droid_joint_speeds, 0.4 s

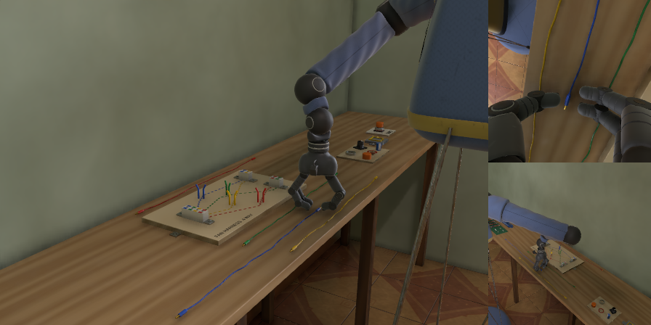R joints 69 49 -111 117 -63 -28 143, 510 -252 13, -1 0 -100, 98 21 -1, 28, tips 0 -26 158, 15 25 160, -15 25 160. Torso joints 900. Base. Camera -66 1033 604, 52 -80 -31, -84 -54 0

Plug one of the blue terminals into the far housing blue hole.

[-0.03, -0.01, 0.00, -0.04, 0.03, -0.01, -0.03, 0.81, 0.000, 0.000, 0.000, 0.000, 0.000, 0.000, 0.000, 0.000, 0.000, 0.001, 0.000, 0.000, 0.000]
